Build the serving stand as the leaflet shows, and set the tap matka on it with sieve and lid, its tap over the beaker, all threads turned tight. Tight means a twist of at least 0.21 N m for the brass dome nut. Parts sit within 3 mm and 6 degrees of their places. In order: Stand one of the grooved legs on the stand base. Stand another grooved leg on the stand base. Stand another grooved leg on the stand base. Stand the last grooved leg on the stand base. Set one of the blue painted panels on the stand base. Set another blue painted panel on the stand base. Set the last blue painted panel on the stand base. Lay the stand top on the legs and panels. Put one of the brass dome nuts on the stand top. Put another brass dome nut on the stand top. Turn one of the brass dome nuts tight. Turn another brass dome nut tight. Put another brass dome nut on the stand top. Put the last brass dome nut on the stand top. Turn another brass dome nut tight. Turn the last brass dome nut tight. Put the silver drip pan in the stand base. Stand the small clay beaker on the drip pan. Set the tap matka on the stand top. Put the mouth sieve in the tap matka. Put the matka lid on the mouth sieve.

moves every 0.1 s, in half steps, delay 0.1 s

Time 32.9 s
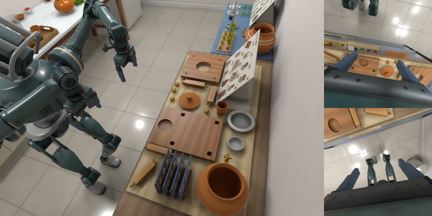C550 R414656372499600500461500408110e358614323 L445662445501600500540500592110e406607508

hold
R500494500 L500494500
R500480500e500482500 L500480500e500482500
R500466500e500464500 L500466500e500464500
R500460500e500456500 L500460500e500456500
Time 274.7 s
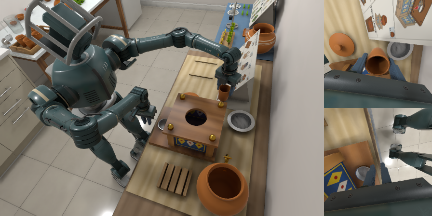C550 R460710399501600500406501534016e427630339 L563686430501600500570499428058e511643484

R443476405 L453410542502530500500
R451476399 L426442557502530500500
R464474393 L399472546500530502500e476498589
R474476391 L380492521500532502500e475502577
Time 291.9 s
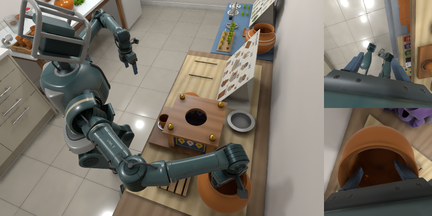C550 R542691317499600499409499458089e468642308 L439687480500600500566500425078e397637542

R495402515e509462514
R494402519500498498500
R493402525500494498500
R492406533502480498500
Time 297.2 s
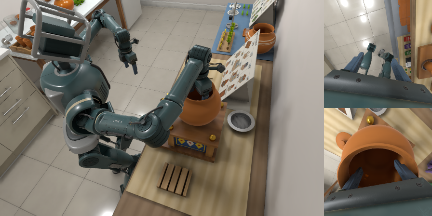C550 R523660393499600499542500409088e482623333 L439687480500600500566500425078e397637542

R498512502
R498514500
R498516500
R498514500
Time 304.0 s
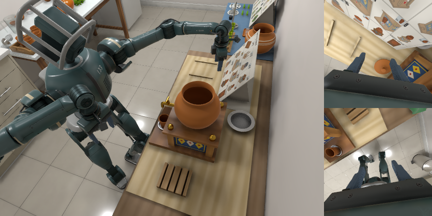C550 R428661355500600500439500420074e366609311 L562683467500600500498500400070e498644504

B501507439
B501506444
B501506450
B501505456
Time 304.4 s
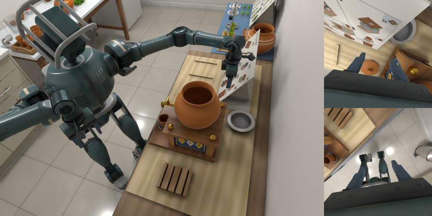C550 R415661350500600500426500433074e347609319 L568683436500600500479500402070e513644484

B501504463
B500503470
B500503477
B500502484
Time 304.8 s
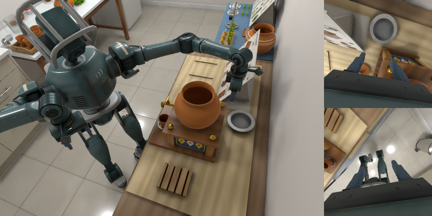C550 R407662349500600500418500442074e335609326 L569683416500600500468500405070e519644470

B500501492
hold
hold
hold
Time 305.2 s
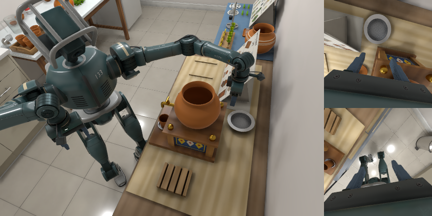C550 R405662348500600500417500445074e332609328 L569683410500600500465500406070e521644466

hold
hold
L503514482
L512530462
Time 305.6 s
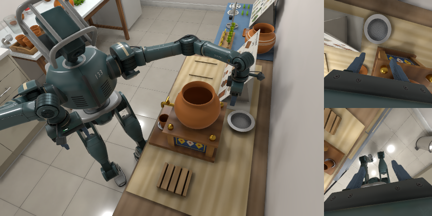C550 R405661349500600500417500445074e332609328 L569683410500600500465500406070e521644466

L521554445
L530574441
L540592463
L549600491
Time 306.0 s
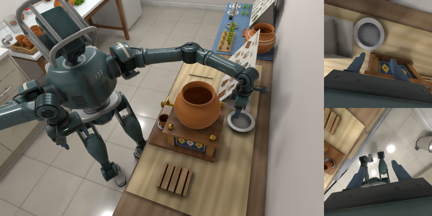C550 R405662348500600500417500445074e332609328 L575699399500600500465500406070e522648451

L550592526
L544578547
L533554549
L521532537
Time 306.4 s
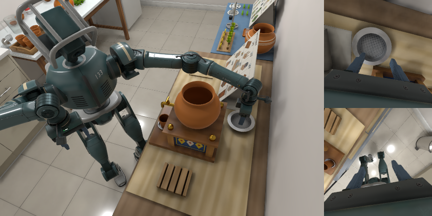C550 R405661349500600500417500445074e332609328 L584714405500600500465500406070e521654446

L512514521
L504506509
hold
hold
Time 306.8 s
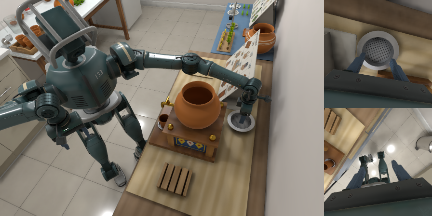C550 R405661349500600500417500445074e332609328 L586717409500600500465500406070e521656447

L500520500
L500542500
L500552498
L500548498
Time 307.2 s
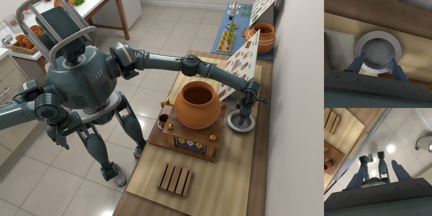C550 R405661349500600500417500445074e332609328 L586723409500600500465500406070e521658446

L500536500
L500526500500500500518
L502516500
L500508498
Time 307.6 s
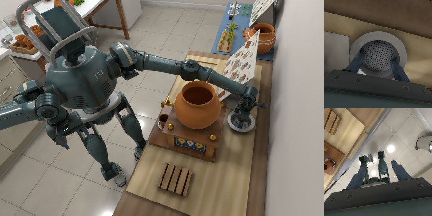C550 R405661349500600500417500445074e332609328 L586731409500600500465500406078e519662442

L500502500
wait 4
L500498500
L498478498
L497452493
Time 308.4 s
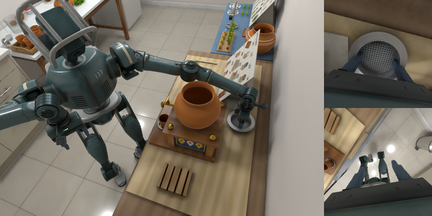C550 R405662348500600500417500445074e332609328 L586731409500600500465500406084e519662441

L496422489
L495402485
L494388487
L496380491
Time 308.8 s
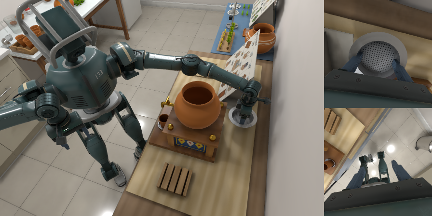C550 R405661349500600500417500445074e332609328 L585716406500600500465500406084e521655446

L499378496
L499380496500500500500
L495380495
L489380496
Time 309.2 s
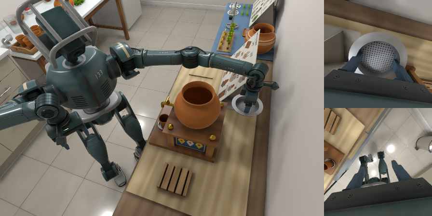C550 R405661349500600500417500445074e332609328 L584690405500600500465500406084e521644445

L477384493
L461390490
L441400487
L423410485
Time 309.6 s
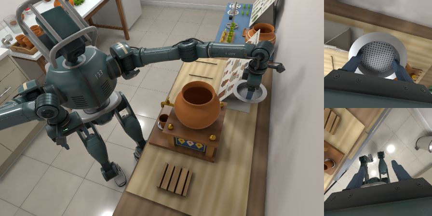C550 R405662348500600500417500445074e332609328 L579664404500600500465500406084e519632442

L408426482e498472553
L398438478e489462555
L390452479e489460547
L386460480e486464538
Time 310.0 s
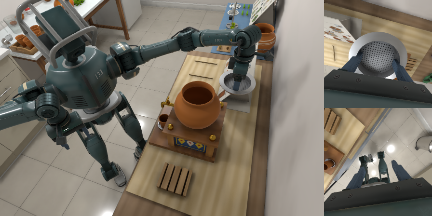C550 R405661349500600500417500445074e332609328 L561647400501600500465500406084e518625453

L384464479e486468528
L386470478e486470518
L392486479e485468515
L406508482e484470517
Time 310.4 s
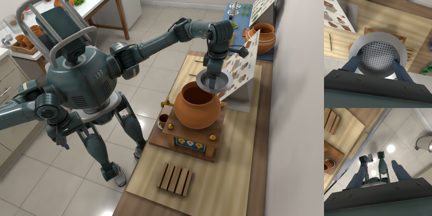C550 R405661349500600500417500445074e332609328 L536639396502600500465500406084e515618460

L443528489e493488515
L479538494
L496530497
hold
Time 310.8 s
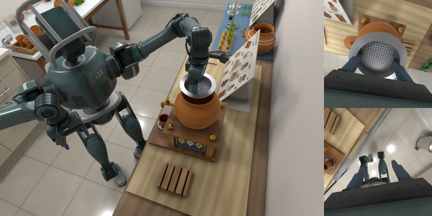C550 R405661349500600500417500445074e332609328 L523643393501600500465500406084e513615463

hold
hold
hold
L504502499
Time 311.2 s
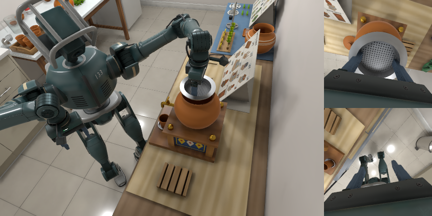C550 R405661349500600500417500445074e332609328 L523645393501600500465500406084e514616463

L506504499498500500500
L504510501
L502516500
L500518500
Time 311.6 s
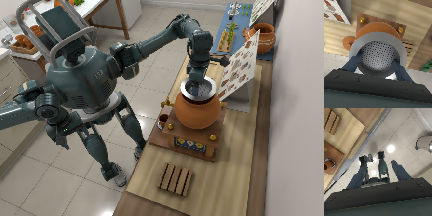C550 R405661348500600500417500445074e332609328 L524646393501600499465499406084e514617464

L500518500
L500518500
L500518500
L500518500
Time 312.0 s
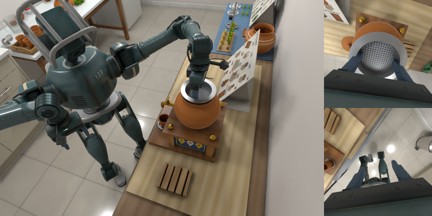C550 R405661349500600500417500445074e332609328 L524651393501600499465499406084e515619465

L500518500
hold
hold
hold
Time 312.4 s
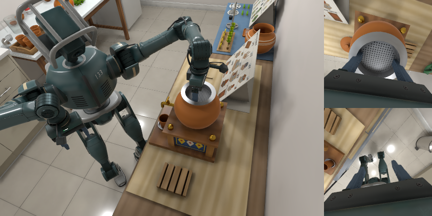C550 R405661349500600500417500445074e332609328 L524653393501600499465499406084e515620465

L500500500500500500490
L500500500500500500490
L500500500500500500490
L500500500500500500495
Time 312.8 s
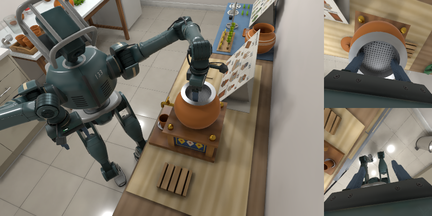C550 R405662349500600500417500445074e332609328 L524653393501600499465500406074e515620465

L500496500
L500478500
L496456501
L474446509
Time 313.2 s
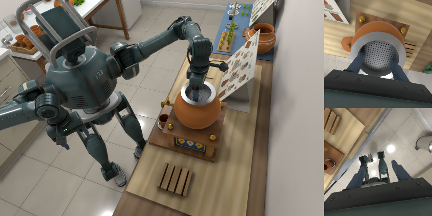C550 R405661349500600500417500445074e332609328 L524650393501600499465500406070e515619465

L447452520
L421482531e492492531
L403514540500500500482e496506542
L401538550e499520549
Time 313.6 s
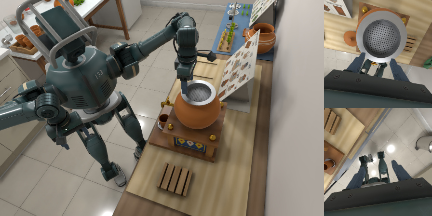C550 R405661348500600500417500445074e332609328 L511643398501600499465500406070e513616467

L409550560
L427560571
L446566579
L469572588
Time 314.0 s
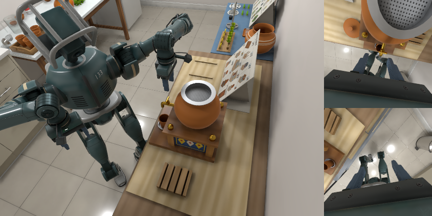C550 R405661348500600500417500445074e332609328 L493655412502600499465500406052e513623478

L487572587
L499556567
L506534542
L511524529
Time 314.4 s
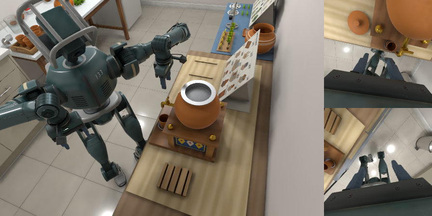C550 R405661349500600500417500445074e332609328 L491668428501600499465499406052e512642493

L513524529
Re500498500 L513524529e482538529
L516524532e475528536
L538534544e454528558
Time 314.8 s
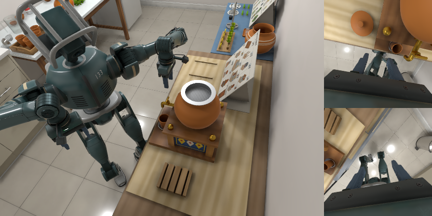C550 R405661349500600500417500445074e332609328 L494673434501600499465499406052e509651499

L564544557e434528577
L580552560e429512574
L587556554e438486555
L579570542500500500500e448478545
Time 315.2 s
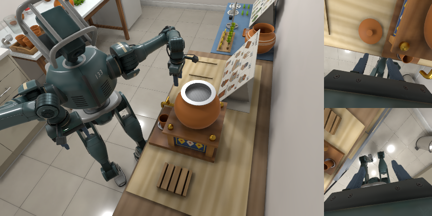C550 R405661349500600500417500445074e332609328 L508683445500600499465499406052e496656513

L565588533
L542598523
L524596511
L511578504
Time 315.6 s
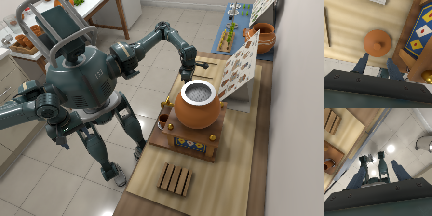C550 R405661349500600500417500445074e332609328 L520702452500600500465500406052e488653520

L504554501e500502498
L500528500e500508498
L500510498e500504500
hold
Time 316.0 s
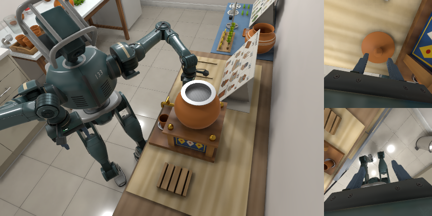C550 R405662349500600500417500445074e332609328 L521712452500600499465500406052e487653520

hold
L500522500
L500542500502500500500
L498550500
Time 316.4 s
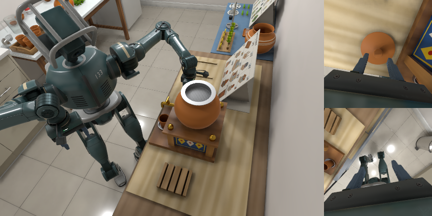C550 R405661349500600500417500445074e332609328 L521715453500600500465500406052e488652520

L498546498
L500538500
L500528500
L500516500
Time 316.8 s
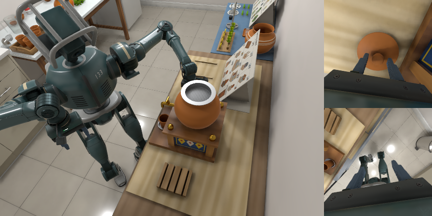C550 R405661349500600500417500445074e332609328 L521724452500600500465500406052e490651519

L500506500500500500460
L500500500500500500460
L500500500500500500460
L500500500500500500460
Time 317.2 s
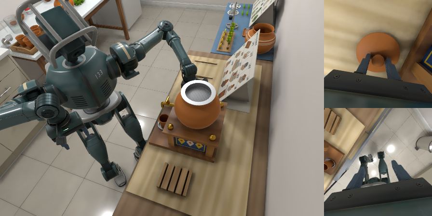C550 R405661349500600500417500445074e332609328 L521726452500600500465500406037e490651518

L500500500500500500467
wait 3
L500496500
L500476500e490508508
L500450498
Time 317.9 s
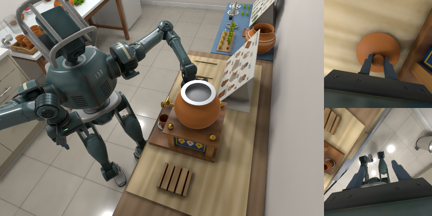C550 R405661349500600500417500445074e332609328 L521725452500600500465500406031e490651518

L500420498
L500398500
L500384500e498510502
L502378498e509510496
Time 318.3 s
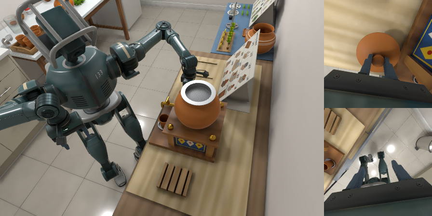C550 R405661348500600500417500445074e332609328 L521710452500600500465500406031e488652520

Re500502500 L502378498e519490487
Re502502500 L502378500e521468486
Re502500500 L501378496e524456480
L502380492e530456473
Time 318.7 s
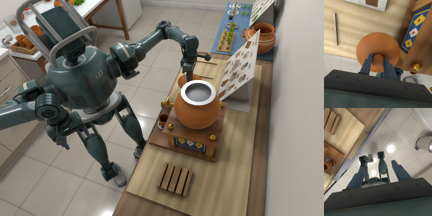C550 R405662348500600500417500445074e332609328 L521683452500600500465500406031e491650518

L500400488e528458473
L501422484e519452477
L501432482e510442480
L502436478e504436480
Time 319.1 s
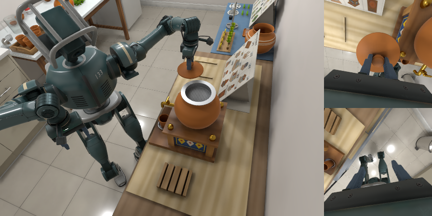C550 R405661348500600500417500445074e332609328 L521662450500600500465500406031e496640513

L502436468e507436473
L501438462e506434469
L503440456e490414467
L502442439e470382457
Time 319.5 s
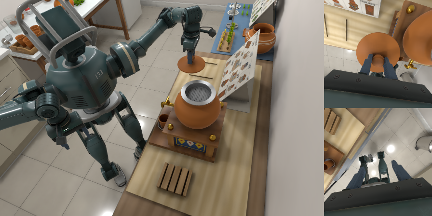C550 R405661349500600500417500445074e332609328 L522648444500600500465500406031e498626507

L501444421e463372438
L503450403e478392416
L505460389e497422402
L507470381e509444394
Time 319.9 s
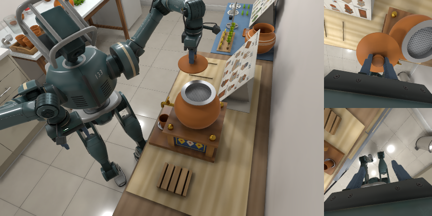C550 R405661349500600500417500445074e332609328 L522636428500600500465500406031e492602493

L507474379e507454389
L506486385e512476394
L504504397e522498410
L504524429e527516444
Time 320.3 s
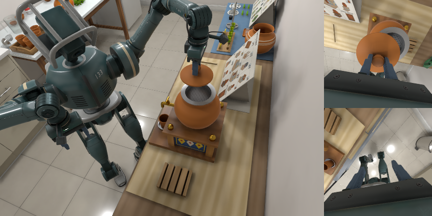C550 R405662348500600500417500445074e333609328 L523631403500600500465500406031e494592470

L504536468e524520482
L503530496
L500512502
hold
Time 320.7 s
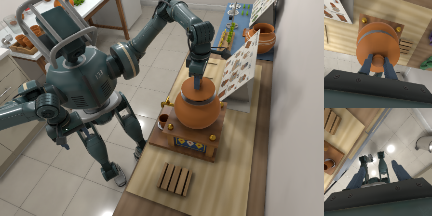C550 R405661349500600500417500445074e332609328 L524638393500600500465500406031e499595463

hold
hold
L502500502
L503504505
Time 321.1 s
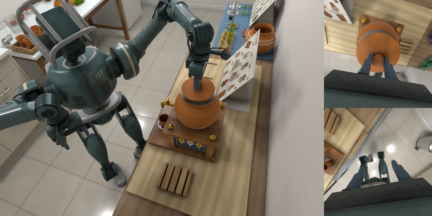C550 R405661348500600500417500445074e332609328 L524638393500600500465500406031e499595463

L504510503
L502514502
L500514500
L500512500
